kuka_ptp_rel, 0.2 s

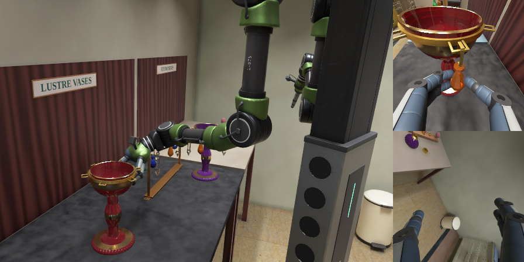R joints 57 -6 132 11 -104 17, 346 -598 1173, 46 -74 -50, 0 -56 83, 126, tips 0 -75 146, 12 74 147, -12 74 147. L joints 4 -9 89 113 61 20, 385 441 951, -32 77 -55, 93 37 -2, 20, tips 0 18 145, 12 -17 146, -12 -20 147. Torso joints 806. Base. Camera -440 933 1395, 68 -68 -27, -69 -72 6

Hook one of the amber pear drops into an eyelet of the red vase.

R: PTP_REL {A1 0.06, A2 -0.02, A3 0.03, A4 0.03, A5 -0.01, A6 -0.04}
L: PTP_REL {A1 0.00, A2 -0.01, A3 -0.18, A4 -0.11, A5 -0.08, A6 0.22}
L: GRIP(5.1)
